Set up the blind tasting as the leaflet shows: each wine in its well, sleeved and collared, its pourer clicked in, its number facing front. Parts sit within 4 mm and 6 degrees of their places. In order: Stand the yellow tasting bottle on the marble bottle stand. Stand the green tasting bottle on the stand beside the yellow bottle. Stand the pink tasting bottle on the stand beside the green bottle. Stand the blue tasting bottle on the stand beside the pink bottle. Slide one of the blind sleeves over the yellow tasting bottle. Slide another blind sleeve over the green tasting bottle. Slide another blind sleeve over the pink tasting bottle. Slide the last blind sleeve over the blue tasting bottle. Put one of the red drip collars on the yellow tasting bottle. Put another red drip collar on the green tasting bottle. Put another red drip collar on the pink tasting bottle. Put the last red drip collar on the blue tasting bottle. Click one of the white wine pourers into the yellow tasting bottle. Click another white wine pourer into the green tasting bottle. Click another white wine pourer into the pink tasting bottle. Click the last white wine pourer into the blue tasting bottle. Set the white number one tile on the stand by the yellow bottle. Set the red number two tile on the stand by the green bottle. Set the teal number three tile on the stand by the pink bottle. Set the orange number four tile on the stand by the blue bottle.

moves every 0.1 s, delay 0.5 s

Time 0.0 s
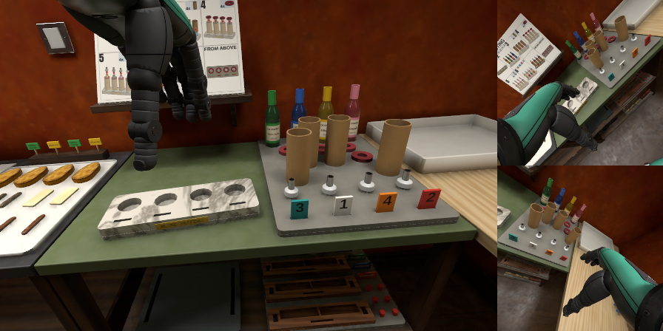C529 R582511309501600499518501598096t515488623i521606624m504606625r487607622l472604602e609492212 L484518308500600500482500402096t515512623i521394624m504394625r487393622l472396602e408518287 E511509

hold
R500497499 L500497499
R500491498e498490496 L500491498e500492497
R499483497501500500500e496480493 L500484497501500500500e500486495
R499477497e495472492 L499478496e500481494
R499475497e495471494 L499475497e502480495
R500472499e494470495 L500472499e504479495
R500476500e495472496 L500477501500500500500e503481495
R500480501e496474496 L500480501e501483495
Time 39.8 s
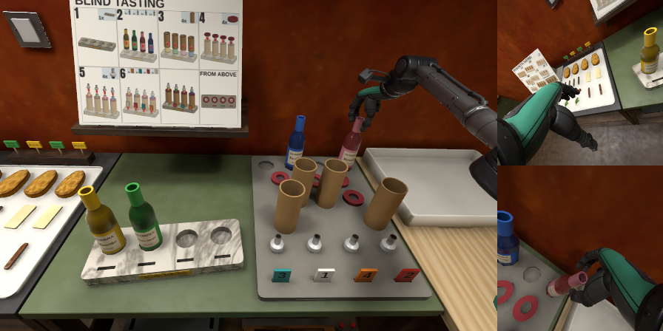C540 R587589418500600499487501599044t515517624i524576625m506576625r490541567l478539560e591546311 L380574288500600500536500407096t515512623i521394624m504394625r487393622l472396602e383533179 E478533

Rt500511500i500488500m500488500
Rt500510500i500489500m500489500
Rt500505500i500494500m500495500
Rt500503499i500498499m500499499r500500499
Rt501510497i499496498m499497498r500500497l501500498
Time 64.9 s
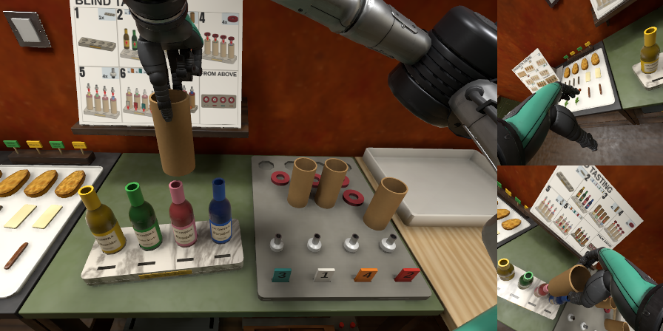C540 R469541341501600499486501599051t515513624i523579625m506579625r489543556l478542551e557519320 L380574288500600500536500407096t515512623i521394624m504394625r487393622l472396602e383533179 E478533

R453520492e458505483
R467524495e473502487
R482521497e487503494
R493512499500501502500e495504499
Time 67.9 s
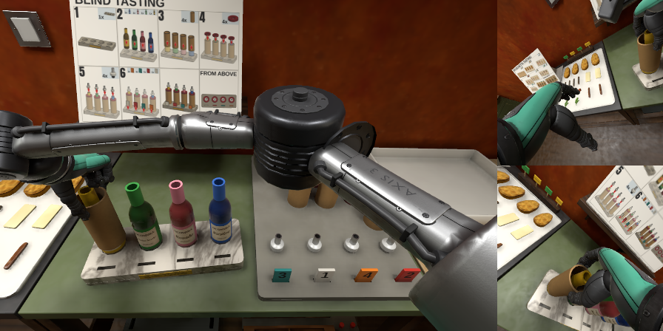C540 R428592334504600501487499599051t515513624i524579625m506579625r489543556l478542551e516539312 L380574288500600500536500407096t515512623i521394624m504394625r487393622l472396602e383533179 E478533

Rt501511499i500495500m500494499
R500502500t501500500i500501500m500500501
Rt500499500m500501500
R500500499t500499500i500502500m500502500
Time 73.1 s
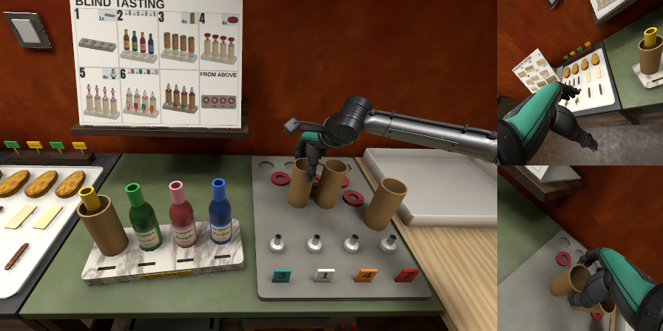C539 R541599376500600500487500599055t515511624i524582626m506582625r490540566l479539560e609541296 L380575288500600500536500407096t515512623i521394624m504394625r487393622l472396602e383533179 E478533

R481455492r500500497l501500498
R472455488r500500497l500500498e489489513
R466459486l500500498
R461463484r500501497l500500498
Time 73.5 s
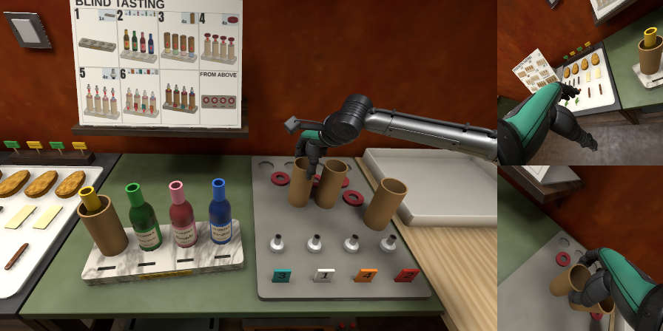C539 R540597376500600499487500599052t515514624i523581626m506581625r490540564l479539558e609541295 L380575288500600500536500407096t515512623i521394624m504394625r487393622l472396602e383533179 E478533

R459466483
R458468482r500501498l500501498
R458469482
R457471482e469486520
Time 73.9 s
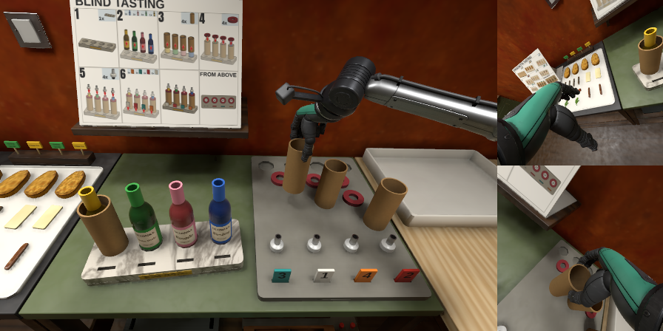C539 R533580373500600500488500599051t515514625i523580626m506580625r490540561l479539555e607537298 L380574288500600500536500407096t515512623i521394624m504394625r487393622l472396602e383533179 E478533

R456472482t500521496r500501499l500501499e465484519
R455473481499500500500e463482517
R454474481
R454476481r500501499
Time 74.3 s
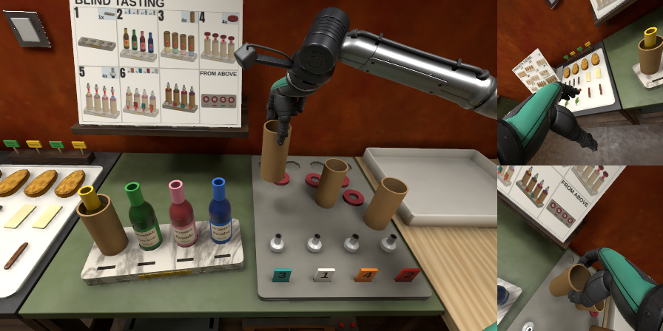C540 R516565365500600500488500599051t515514625i523580626m506580625r490541558l479540553e597533307 L380574288500600500536500407096t515512623i521394624m504394625r487393622l472396602e383533179 E478533

R454476480
R454478480
R453481480e455483502
R452487479e454484499
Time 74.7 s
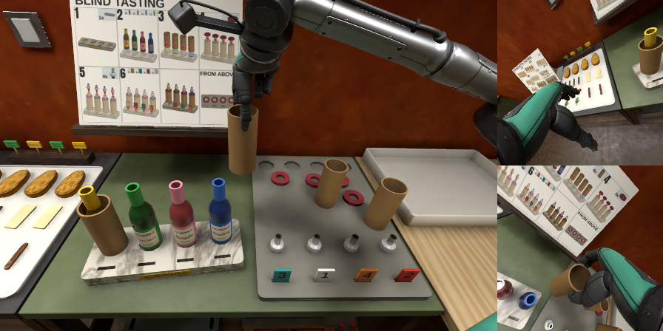C540 R498553357500600500488500599051t515514624i524580626m506580625r490542557l478541551e583527315 L380574288500600500536500407096t515512623i521394624m504394625r487393622l472396602e383533179 E478533

R451494479e453490497
R452506480e456497496
R456516482e460502495
R469520487e475506497
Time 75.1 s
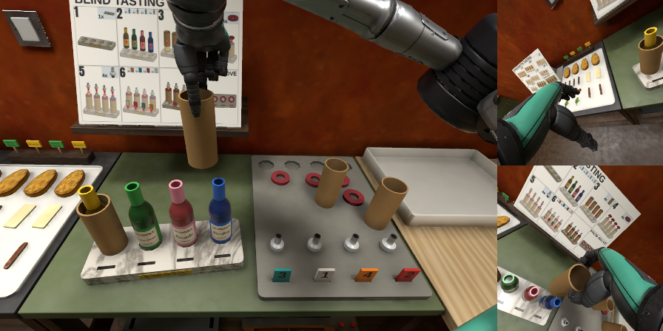C540 R478543349500600499488501599051t515514624i524580626m506580625r490542556l478541551e563520319 L380574287500600500536500407096t515512623i521394624m504394625r487393622l472396602e383533179 E478533

R484520493e488509500
R494511497e496504500
R499506499
hold
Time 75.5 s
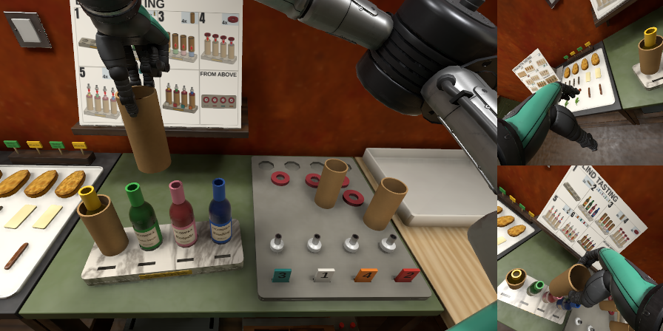C539 R457541341501600499488501599051t515514624i524580626m506580625r490542556l478541551e543516319 L380575288500600500536500407096t515512623i521394624m504394625r487393622l472396602e383533179 E478533

hold
hold
hold
hold
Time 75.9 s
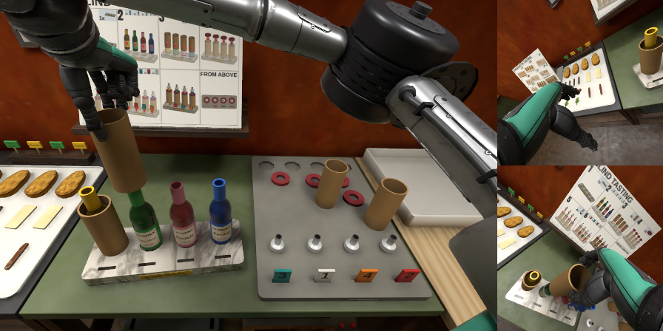C540 R448548337500600500488500599051t515514624i524580626m506580625r490542556l478541551e536518318 L380575288500600500536500407096t515512623i521394624m504394625r487393622l472396602e383533179 E478533

R501510500
R502522501501500501500
R502532501
R501535501
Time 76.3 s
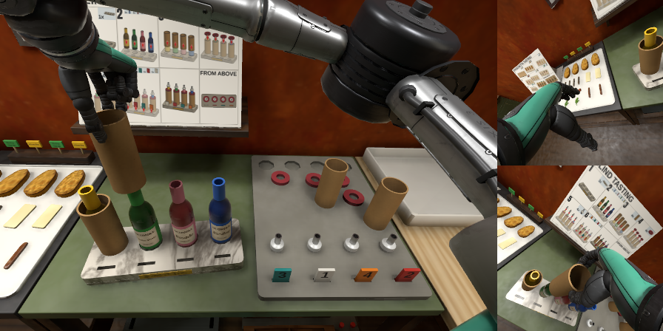C540 R448549336500600500488500599051t515514624i524580626m506580625r490542556l478541551e536518318 L380574288500600500536500407096t515512623i521394624m504394625r487393622l472396602e383533179 E478533

R500533500
R500529500e503509502
R500530500
R500534500
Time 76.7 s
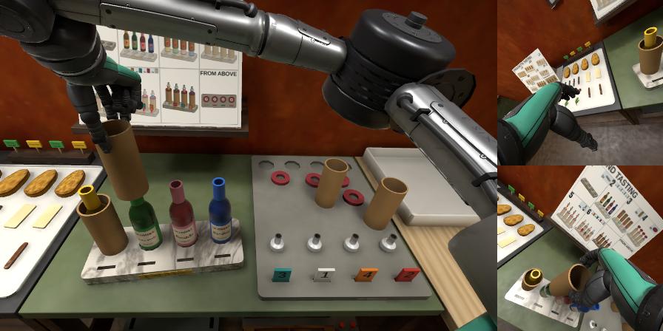C540 R448555337499600501488499599051t515514624i524580626m506580625r490542556l478541551e537520319 L380574288500600500536500407096t515512623i521394624m504394625r487393622l472396602e383533179 E478533

R501540500
R501543500
R500540500
R500533500e499513500
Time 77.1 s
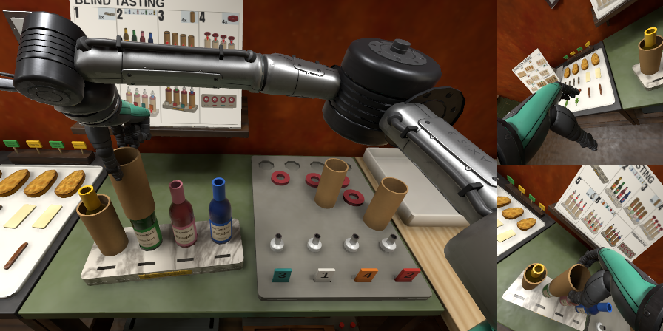C540 R448569337499600501488499599051t515514624i524580626m506580625r490542556l478541551e538526320 L380574288500600500536500407096t515512623i521394624m504394625r487393622l472396602e383533179 E478533

R500524499e499508500
R500516499e500506500
R500508499
R501502500
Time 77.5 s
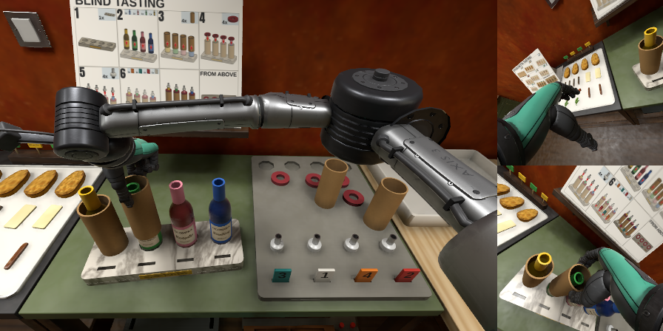C540 R448586337499600501488499599051t515514624i524580626m506580625r490542556l478541551e538534321 L380574288500600500536500407096t515512623i521394624m504394625r487393622l472396602e383533179 E478533

Rt502521497
hold
Rt502516498i499492499m500492498
Rt500505500i500497500m500497500
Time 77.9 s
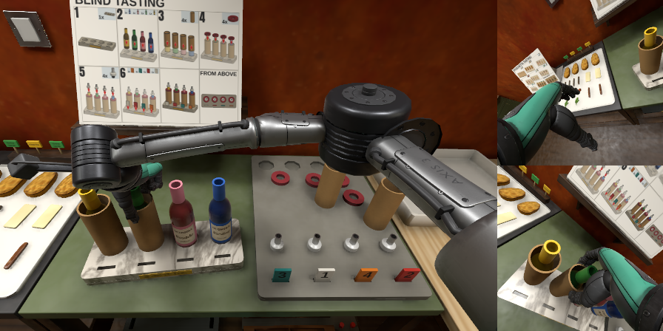C540 R448595337499600501487499599051t514514624i524580626m506580625r490542556l478541551e538539321 L380574288500600500536500407096t515512623i521394624m504394625r487393622l472396602e383533179 E478533

R500501501t500499500i500501500m500501500
Rt500499500i500501500m500501500
R500499500t500499500i500502500m500502500
R501488500t500499500i500503500m500503500
R501476500t500495500i500506500m500506500r500499501l500499501
R501473500t500491500i500509500m500509500r500497503l501498503
R504476500r500498506l501498505
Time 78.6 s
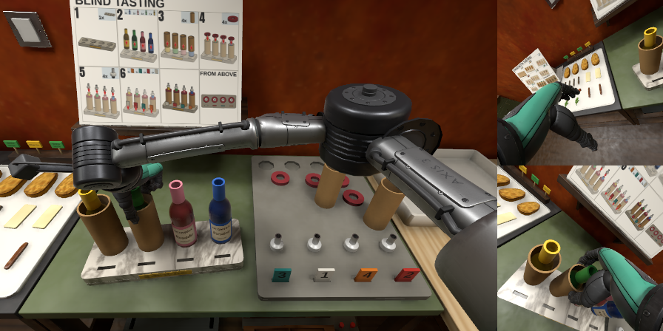C540 R448595337499600501487499599053t515512624i524581626m506580625r490542556l478541551e538539321 L380574288500600500536500407096t515512623i521394624m504394625r487393622l472396602e383533179 E478533

R516475502
R530474505m501501500r500500503e529485503
R542474507r500500502l500500502
R549475507r500500502
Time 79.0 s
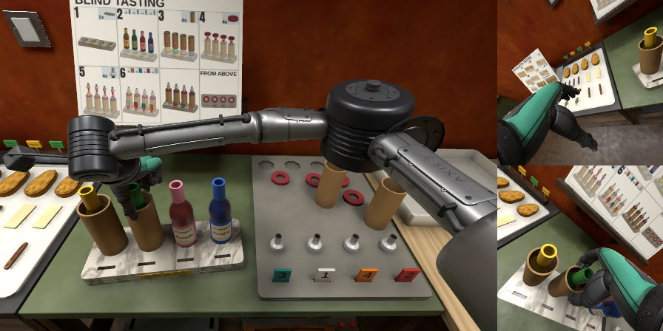C540 R448591337499600501488499599059t514510624i524584626m506584625r490542556l478541551e538537321 L380574288500600500536500407096t515512623i521394624m504394625r487393622l472396602e383533179 E478533

R553480507r500500502l500500502
R555486508r500500502e555497493
R557494508r500500502l500500502e556500488
R558499508e556504483
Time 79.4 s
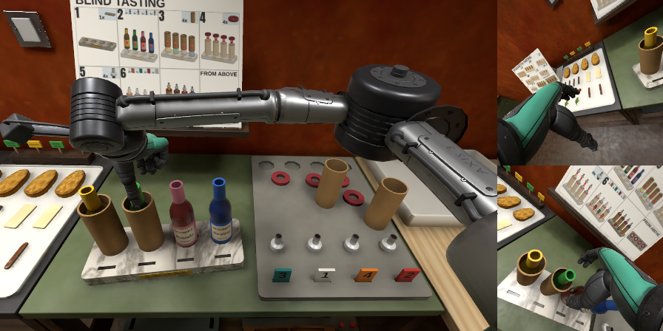C540 R455580338499600501488499599074t514502624i524591626m506591625r490540562l479539556e545532322 L380575288500600500536500407096t515512623i521394624m504394625r487393622l472396602e383533179 E478533

R558502508r500500501e557504477
R558506508
R557506508
R557505508
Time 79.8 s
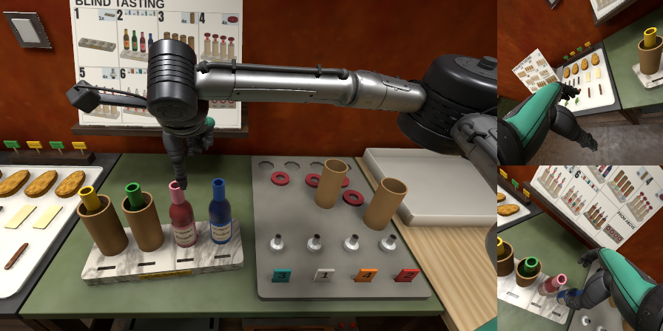C540 R477571341498600501488499599074t514502624i524591626m507591625r490540564l478539558e567529321 L380574288500600500536500407096t515512623i521394624m504394625r487393622l472396602e383533179 E478533

R557503509
R557502508
R557501508500500499500
R557500508
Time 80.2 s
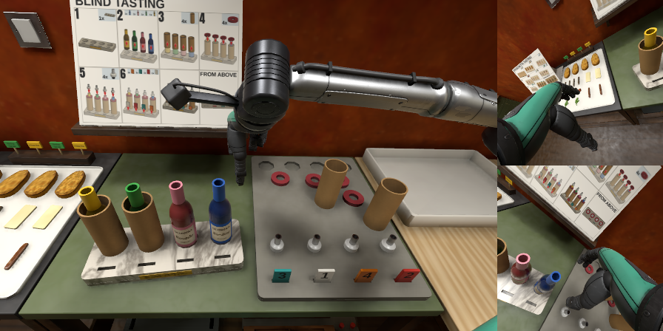C539 R501573345498600501488499599074t514502624i524591626m507591625r490540566l478539559e591532311 L380575288500600500536500407096t515512623i521394624m504394625r487393622l472396602e383533179 E478533

R557499509
R557499509e520505458
R557501508e516507460
R557503508e512507462
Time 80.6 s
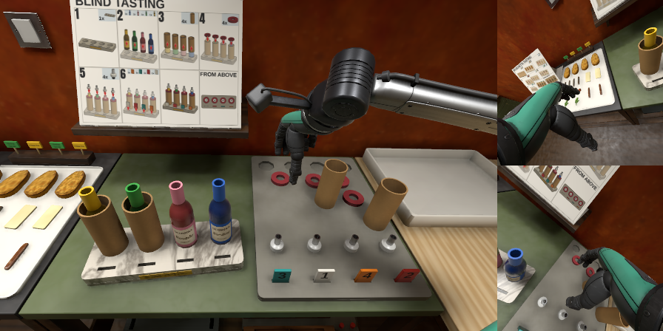C539 R526574349499600500488500599074t514502624i524591626m507591625r490540566l478539559e610535294 L380575288500600500536500407096t515512623i521394624m504394625r487393622l472396602e383533179 E478533

R556508508
R554516508
R551523508
R546528507
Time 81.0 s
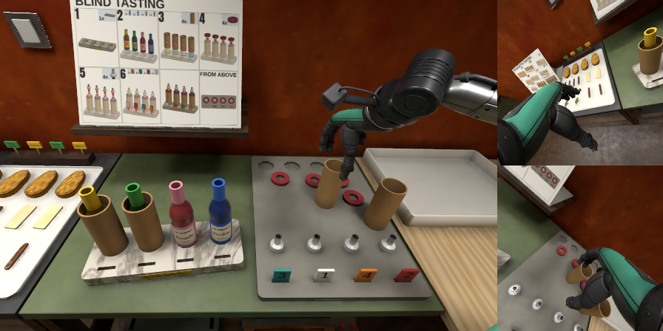C540 R550574352499600500487500599074t514502624i524591626m507591625r490540566l478539559e621536275 L380574288500600500536500407096t515512623i521394624m504394625r487393622l472396602e383533179 E478533

R535526505501501499500e501503489
R522521503
R511511502
R504505500
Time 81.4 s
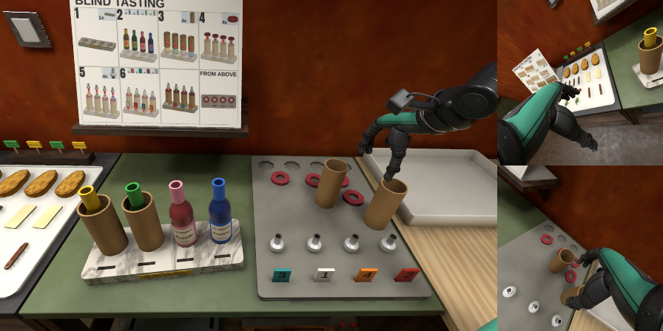C540 R574578356499600499487501599074t514502624i524591626m507591625r490540566l478539559e625538261 L380574288500600500536500407096t515512623i521394624m504394625r487393622l472396602e383533179 E478533

R501501500
hold
hold
hold
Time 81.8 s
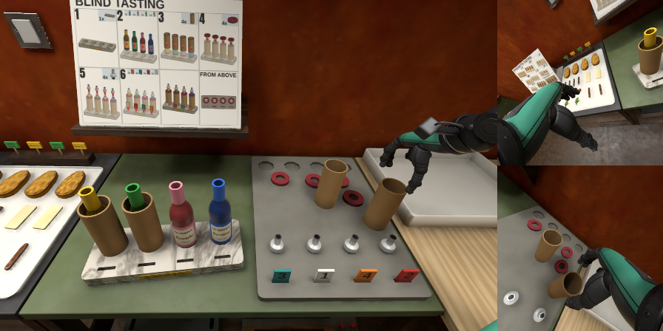C539 R589589358500600500488500599074t514502624i524591626m507591625r490540566l478539559e626540255 L380575288500600500536500407096t515512623i521394624m504394625r487393622l472396602e382533179 E478533

R499510500
R498520501
R499523501
R500520500
R500512499
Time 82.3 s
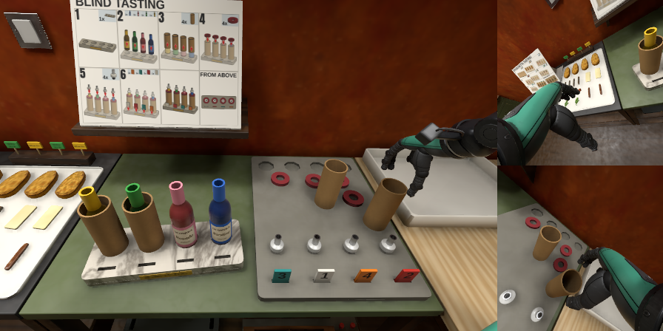C539 R590590358500600500488500599074t514502624i524591626m507591625r490540566l478539559e626539255 L380575288500600500536500407096t515512623i521394624m504394625r487393622l472396602e383533179 E478533

hold
hold
Rt501502500i500499500m500497500
R500498501t501508500i500493500m500492500
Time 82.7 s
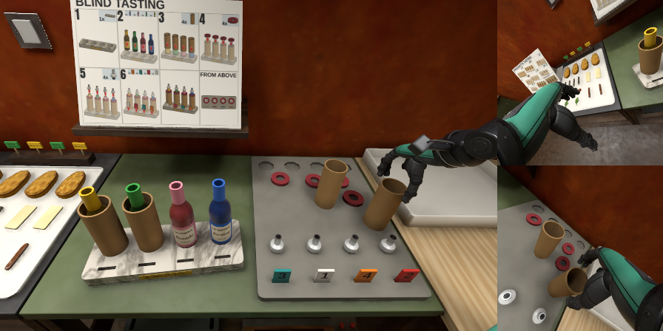C539 R590597358500600500488500599074t514502624i524591626m507591625r490540566l478539559e626539256 L380575288500600500536500407096t515512623i521394624m504394625r487393622l472396602e383533179 E478533

Rt500512500i500490500m500488500
Rt500512500i500490500m500488500
Rt500509500i500491500m500495500
R499498500t500498500i500496500m499500500
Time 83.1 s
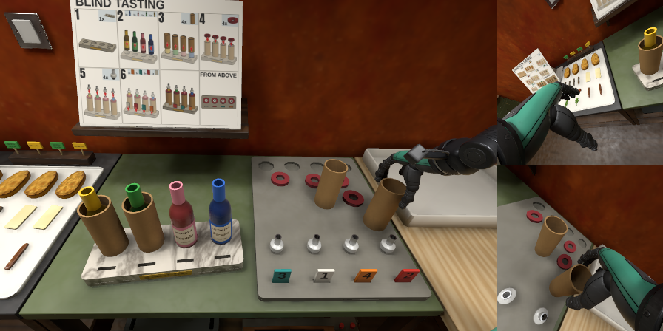C539 R590600358500600500488500599074t514502624i524591626m507591625r490540566l478539559e626539256 L380575288500600500536500407096t515512623i521394624m504394625r487393622l472396602e383533179 E478533

R497488499t500502499i500499499m500497499
R492476498t501510499i499497499m500493498r500501498l501500498
R479467496t501520498i499493499m500490498r500500497e499503504
R466464494t501521497i499492499m500490498l501501497
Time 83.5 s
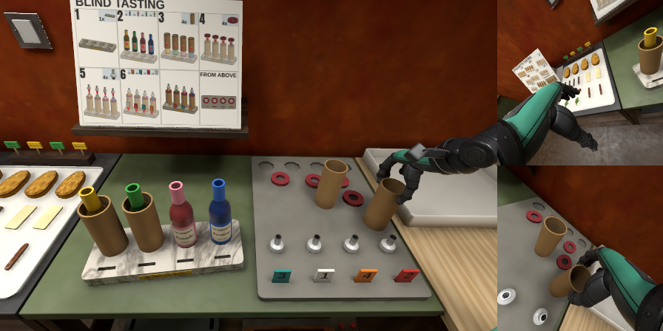C539 R590600358500600500488500599054t515512625i524581626m507580626r490540566l478539559e626539256 L380575288500600500536500407096t515512623i521394624m504394625r487393622l472396602e383533179 E478533

R457465493499499500500t501521497i499490499m500488498r500500497
R454467493r500500497l501500498
R452470493i499489499l500500498
R451471493t500521497i499490499r500500497l500500498
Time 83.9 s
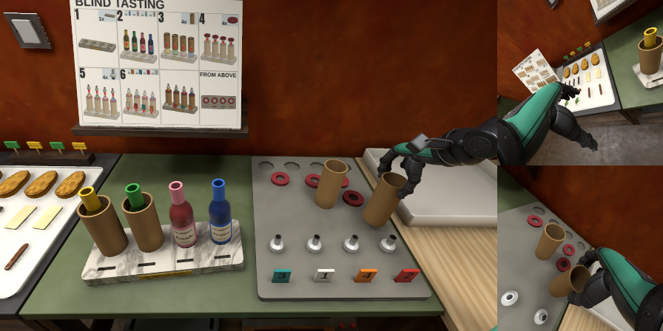C539 R587593358500600500488500599052t515512624i524579625m506579625r490540565l479539558e626539256 L380575288500600500536500407096t515512623i521394624m504394625r487393622l472396602e382533179 E478533

R450472493
R450474493r500501497l500501498
R450475492
R449476492
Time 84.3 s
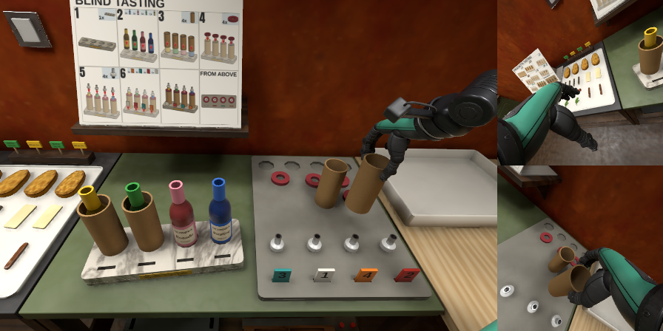C540 R569578355500600500487500599051t516513624i524579625m507579625r491540561l479540556e625538261 L380574288500600500536500407096t515512623i521394624m504394625r487393622l472396602e383533179 E478533

R449476492r499501499l500501498
R449476492e470485542 Le501500500
R449477492
R449476493499500500500r500501499
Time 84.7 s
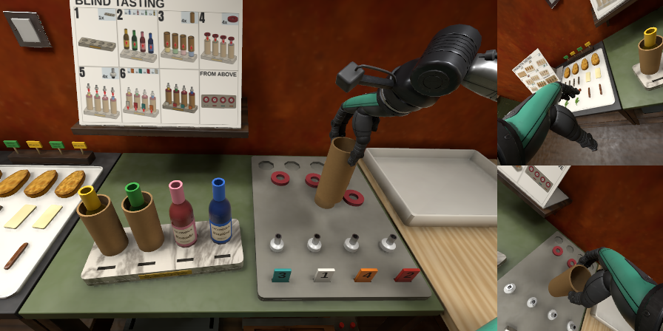C540 R548567352500600500488500599051t515513624i524579625m507579626r491541558l479540553e621536276 L380574288500600500536500407096t515512623i521394624m504394625r487393622l472396602e383533179 E478533

R449476492
R449476492
R449476492
R448478492e453478520
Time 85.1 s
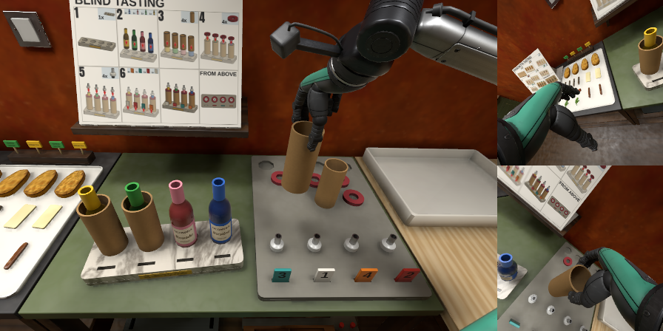C540 R526556348500600500488500599051t515513624i524579625m507579626r490542557l478542551e610532294 L380574288500600500536500407096t515512623i521394624m504394625r487393622l472396602e383533179 E478533

R447484492
R446491491
R447504491
R451514493
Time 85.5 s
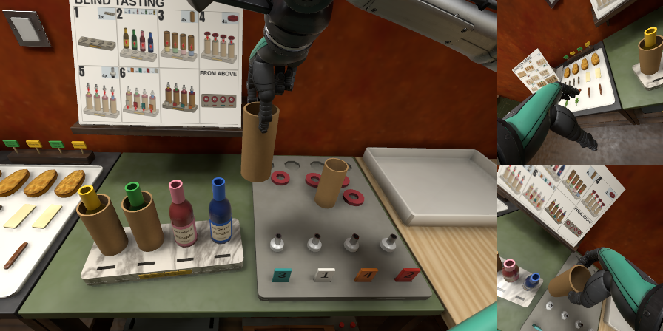C540 R505546345500600499488501599051t515513624i524579625m507579626r490542556l478542551e592524309 L380574287500600500536500407096t515512623i521394624m504394625r487393622l472396602e383533179 E478533

R465519495
R480518497e486503502
R492512498
R499505499
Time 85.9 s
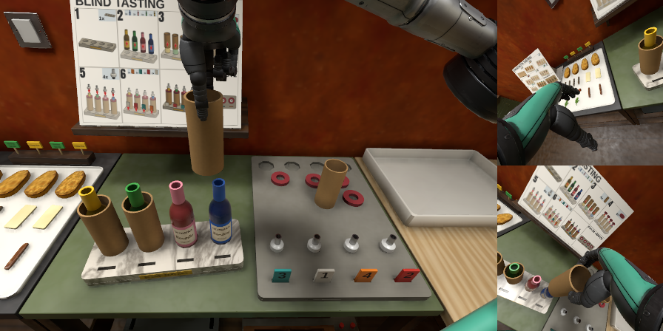C539 R482541341501600499488501599051t515513624i524579625m507579626r490542556l478542551e570516317 L380575288500600500536500407096t515512623i521394624m504394625r487393622l472396602e383533179 E478533

hold
R500500500
hold
hold
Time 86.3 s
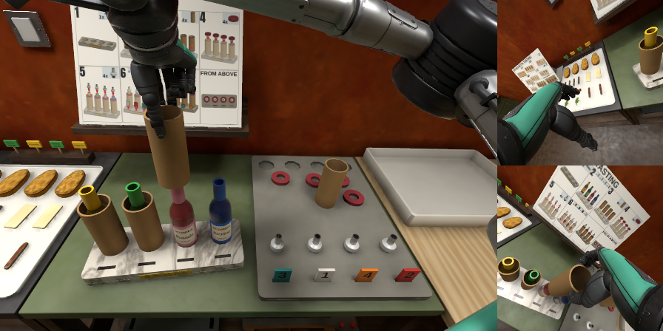C540 R469548339501600500488501599051t515513624i524579625m507579626r490542556l478542551e557516319 L380574287500600500536500407096t515512623i521394624m504394625r487393622l472396602e383533179 E478533

hold
R500510501
R500522502501500499500
R500532502
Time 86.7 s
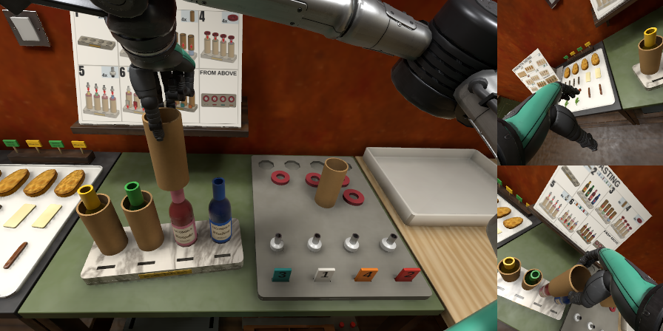C540 R468549339500600500488500599051t515513624i524579625m507579626r490542556l478542551e556516319 L380574287500600500536500407096t515512623i521394624m504394625r487393622l472396602e383533179 E478533

R500536501
R500533500
R500529500e502510502
R500530500e499508501
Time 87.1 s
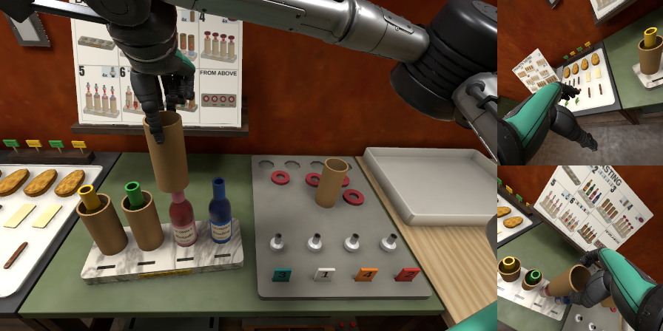C540 R468552340500600500488500599051t515513624i524579625m507579626r490542556l478542551e556517320 L380574287500600500536500407096t515512623i521394624m504394625r487393622l472396602e383533179 E478533

R500535500500500499500
R500540499
R501545499
R501540500
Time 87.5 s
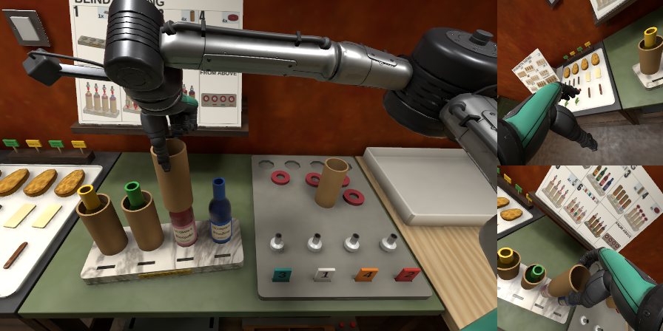C540 R468566340501600501488500599051t515513624i524579625m507579626r490542556l478542551e557524321 L380574287500600500536500407096t515512623i521394624m504394625r487393622l472396602e383533179 E478533

R500533500e499513501
R500524500e497508500
R500516500
R500507500
